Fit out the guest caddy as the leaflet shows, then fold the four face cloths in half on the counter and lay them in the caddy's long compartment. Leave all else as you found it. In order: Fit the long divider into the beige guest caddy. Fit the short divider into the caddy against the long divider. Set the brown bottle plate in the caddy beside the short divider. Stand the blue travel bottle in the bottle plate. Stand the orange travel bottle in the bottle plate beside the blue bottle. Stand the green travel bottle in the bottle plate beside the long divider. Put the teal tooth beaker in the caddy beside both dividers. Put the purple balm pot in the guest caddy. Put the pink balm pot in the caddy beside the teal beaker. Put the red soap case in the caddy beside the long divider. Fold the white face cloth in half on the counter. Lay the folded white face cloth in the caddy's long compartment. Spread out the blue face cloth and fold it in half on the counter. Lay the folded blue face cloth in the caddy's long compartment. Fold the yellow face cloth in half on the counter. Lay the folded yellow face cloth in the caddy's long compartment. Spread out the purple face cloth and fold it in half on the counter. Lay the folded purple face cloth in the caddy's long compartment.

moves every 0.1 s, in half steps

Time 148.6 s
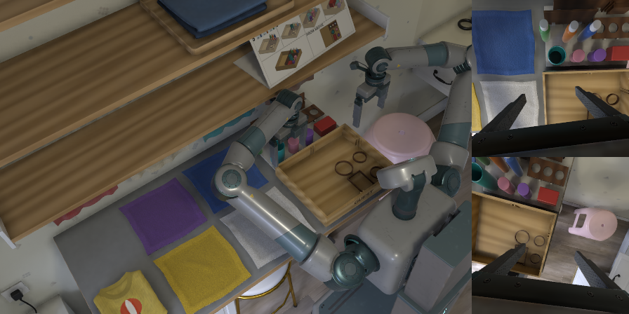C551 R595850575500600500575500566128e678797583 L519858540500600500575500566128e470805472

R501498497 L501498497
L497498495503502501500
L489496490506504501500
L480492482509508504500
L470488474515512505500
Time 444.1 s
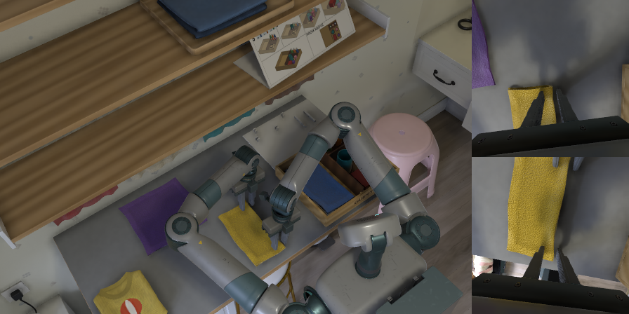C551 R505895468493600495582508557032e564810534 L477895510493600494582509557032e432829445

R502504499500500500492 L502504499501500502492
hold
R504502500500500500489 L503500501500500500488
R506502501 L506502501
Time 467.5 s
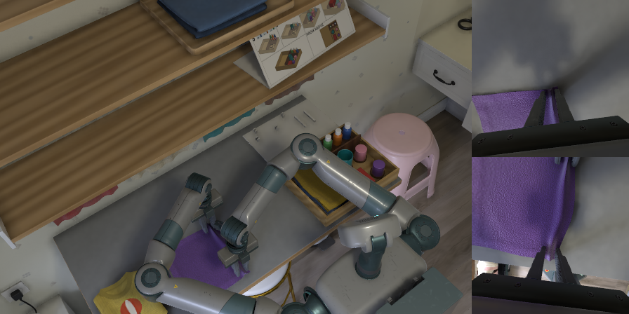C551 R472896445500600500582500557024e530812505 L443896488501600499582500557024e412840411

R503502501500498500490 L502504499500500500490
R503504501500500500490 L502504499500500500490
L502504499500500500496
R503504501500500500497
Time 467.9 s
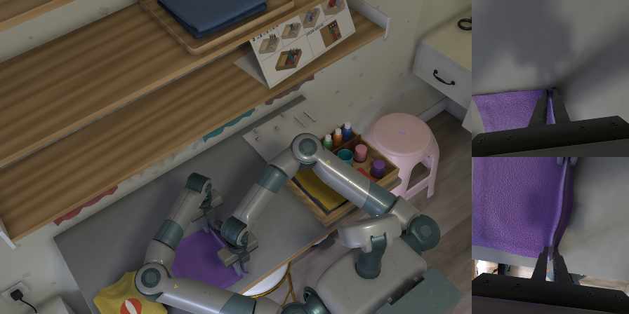C551 R472896445499600500582500557013e530812505 L443896488501600499582500557013e412840411

hold
hold
R503504501500500500495 L503504501500500500494
R503504501500500500495 L503504501500500500494
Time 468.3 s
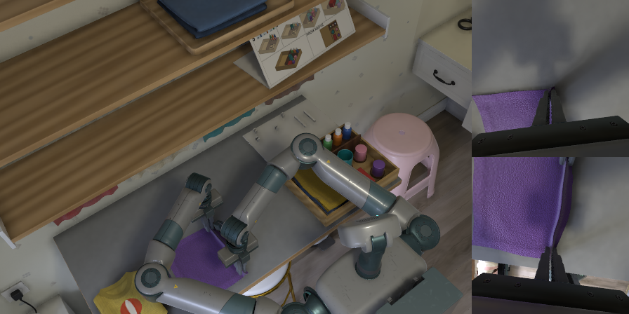C551 R472896445499600500582501557005e530812505 L443896488501600499582500557005e412840411

hold
hold
hold
R502502499500500500490 L502504499500500500490
R502504499
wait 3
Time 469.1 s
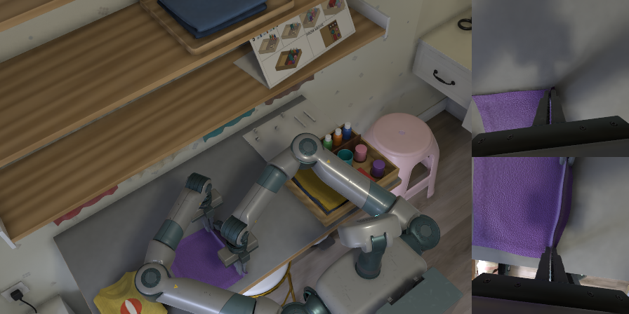C551 R472896445499600500582501557005e530812505 L443896488501600499582500557005e412840411

R506498501 L506500501
R510492505 L510494505
R519488512502500499500 L519490512501500502500
R529486517 L528486518
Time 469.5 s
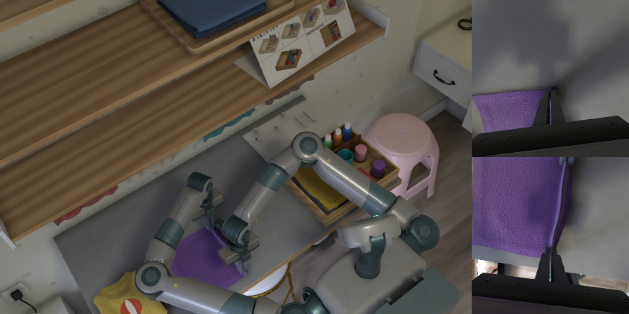C551 R473895446500600500582500557004e531811506 L444895490500600499582500557005e412840412

R538488524 L538488524
R545492527 L545492527
R548496529 L549496531
R549498531499500498500 L549498533
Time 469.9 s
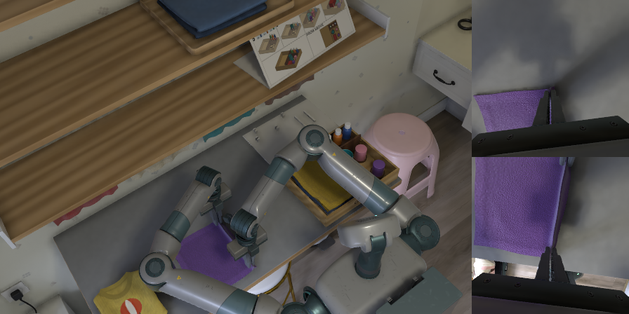C551 R480894451499600500582500557004e536809511 L451894494500600499582500557005e415839418

R550498532 L550498532
R550498532 L550498532
R549498531e538494535 L550498532
R549500531 L549500533
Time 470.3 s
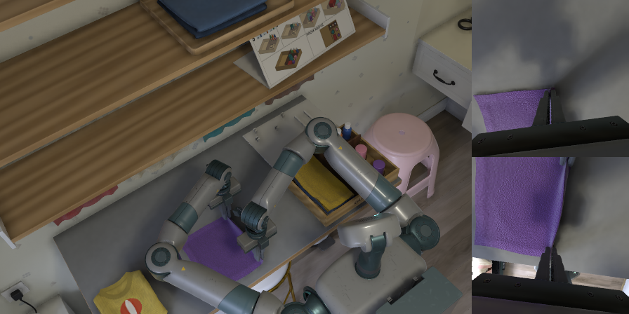C551 R488894457500600500582500557004e543808518 L459894500500600499582500557005e418839426

R549500531 L548500532
R550500532 L548500532
R550498532 L550498532
R550500532 L550498532
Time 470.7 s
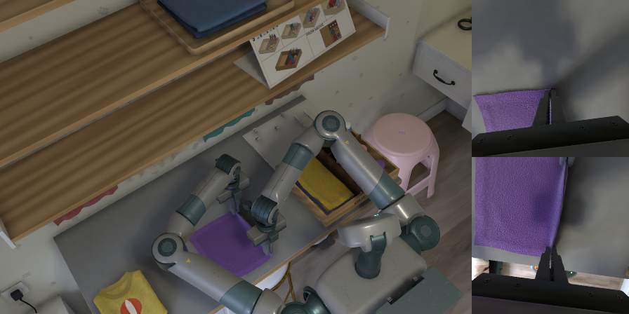C551 R495894461500600500582500557004e550807524 L466894505500600499582500557005e422838434

R550500532 L550498532
R550500532e545498531 L550500532e531494542
R550500532 L549500533
R549498531 L550498532
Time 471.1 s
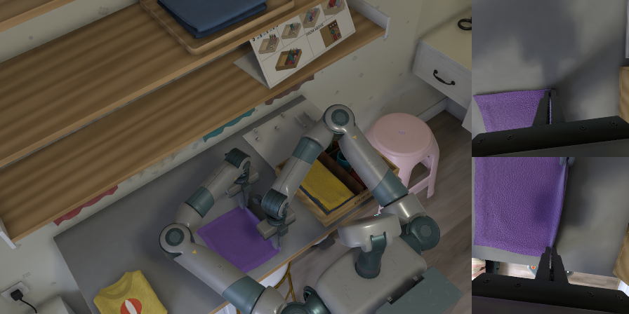C551 R505894468500600500582500557005e558807529 L475894511500600499582500557005e427837441

R549498531 L549498531
R550500532 L548498532
R549500533 L548500532
R549500531 L550500532
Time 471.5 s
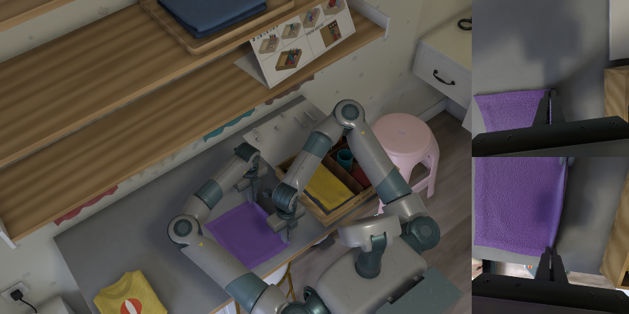C551 R512894473500600500582500557005e566807534 L482894516500600499582500557005e433837448

R549500531e552500524 L550500532
R549500531 L548500532
R546500528 L544498529
R539500525 L539498525
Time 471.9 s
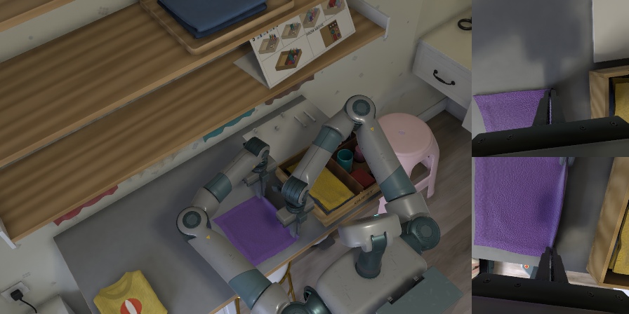C551 R521894479500600500582500557005e576807539 L491895522500600499582501557005e440837455

R531500521 L531498521
R523500514 L523500514
R514500508 L514500508
hold
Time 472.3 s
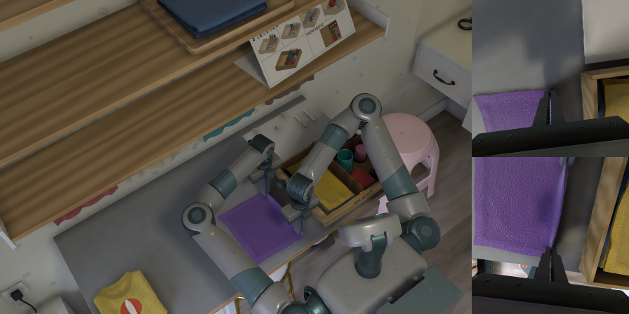C551 R524894482500600500582500557005e581808541 L495895525500600499582500557005e443836459

hold
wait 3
L499498498
L498500497
hold
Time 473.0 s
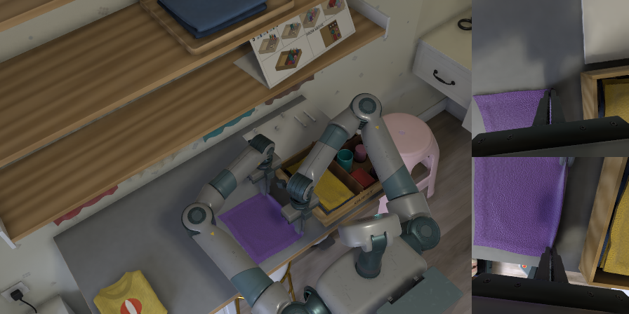C551 R524894482500600500582500557005e581808541 L495895525500600500582500557005e443836459

hold
hold
R500492496502500499500 L499490498502500499500
R497482495503500498500 L495482496503500498500
R492472491506500494500 L490472492506500494500
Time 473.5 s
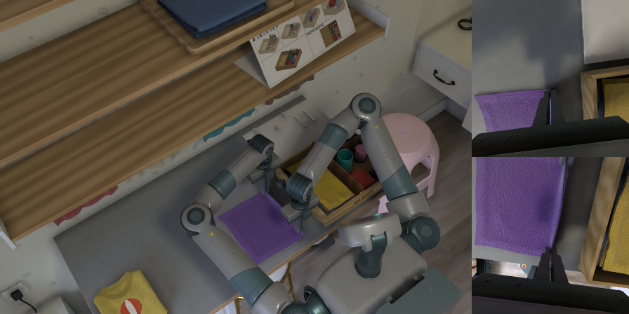C551 R524893481501600501582499557004e581807540 L494893525501600501582499557005e443836458

R485466488505500492500 L485466488506500491500
R481466484506500491500 L481464484506500491500
R475466482506500491500 L477464481506502491500
R473468479506500491500e453472465 L471468480506500491500
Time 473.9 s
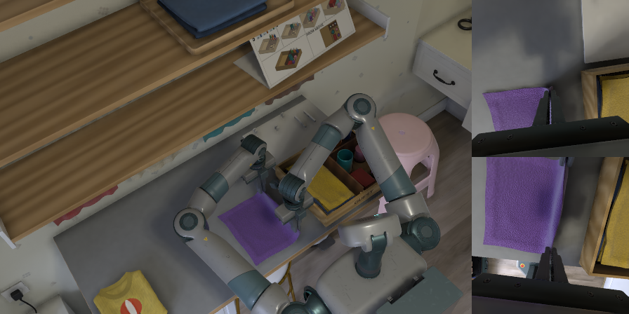C551 R520887479506600504582493557004e575802536 L491888522506600504582493557004e438835453

R470472478506500491500e451474462 L469470479506500491500
R466476476506500491500 L466474476506500491500
R465480474506500491500 L464478475506500491500
R463482474506500491500 L463482474506500491500
